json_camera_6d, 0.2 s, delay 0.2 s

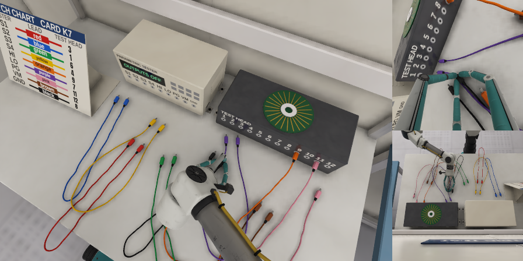R 90 107 740, 46 -21 86, -42 81 42, 8, tips 0 -8 198, 10 4 199, -12 4 198. Base. Camera 724, 0 -45 -89
{"arm": {"position": [0.090, 0.107, 0.740], "rotation": [0.787, 0.550, -0.281, -0.416, 0.808, 0.416], "gripper": 0.008, "thumb": [0.000, -0.008, 0.198], "index": [0.010, 0.004, 0.199], "middle": [-0.012, 0.004, 0.198]}, "base": [0.000, 0.000, 0.000]}

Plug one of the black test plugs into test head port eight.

{"arm": {"position": [0.084, 0.112, 0.734], "rotation": [0.787, 0.550, -0.281, -0.416, 0.809, 0.416], "gripper": 0.000, "thumb": [0.000, -0.003, 0.196], "index": [-0.002, -0.001, 0.195], "middle": [-0.001, 0.001, 0.196]}, "base": [0.000, 0.000, 0.000]}
